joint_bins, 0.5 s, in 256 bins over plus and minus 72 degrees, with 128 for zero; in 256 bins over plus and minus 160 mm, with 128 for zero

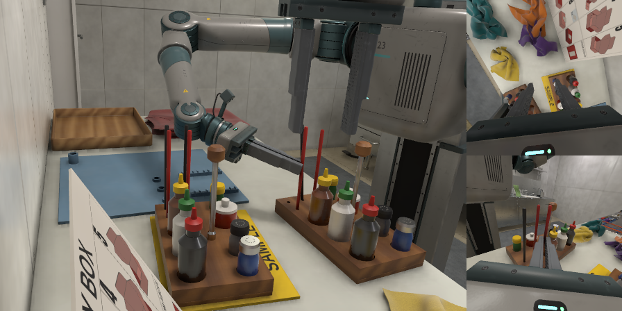R joints 92 41 -122 108 -2 50 63, 423 -22 130, -50 83 -23, 86 51 0, 6. L joints 124 30 -115 86 -61 86 -73, 651 202 309, 1 0 -100, 86 -50 0, 57. Torso joints 655. Base. Camera 1044 499 429, -61 -72 -34, -77 63 7

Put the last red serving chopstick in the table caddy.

127 127 128 127 128 128 127 1 128 128 128 128 128 128 128 113 128 128 128 128
